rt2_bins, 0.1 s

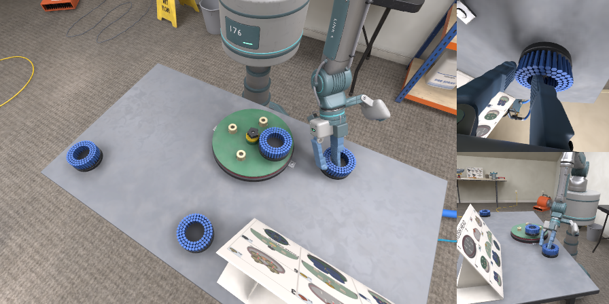R 423 492 39, 36 45 -82, -78 62 0, 31. Base. Camera 871 437 694, -41 -31 -86, -54 84 -5

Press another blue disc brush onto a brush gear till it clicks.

0 128 128 128 128 128 128 255 128 128 128
